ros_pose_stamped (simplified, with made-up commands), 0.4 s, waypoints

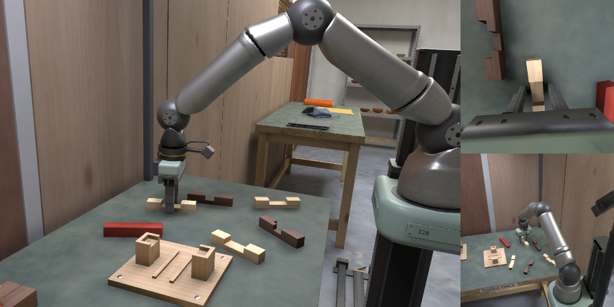R 179 -591 865, 0 -1 -100, 96 29 0, 44. Base. Camera 920 -218 1227, -92 -29 -26, -31 95 6
pose: {position: {x: 0.1795, y: -0.5914, z: 0.8649}, orientation: {x: 0.596, y: 0.803, z: -0.002, w: 0.002}}
gripper: {position: 0.0437}
base: {forward: 0.0000, left: 0.0000, turn_left: 0.000}

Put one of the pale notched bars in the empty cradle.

pose: {position: {x: 0.1794, y: -0.5914, z: 0.8650}, orientation: {x: 0.596, y: 0.803, z: -0.003, w: 0.002}}
gripper: {position: 0.0123}
base: {forward: -0.0002, left: 0.0000, turn_left: 0.000}
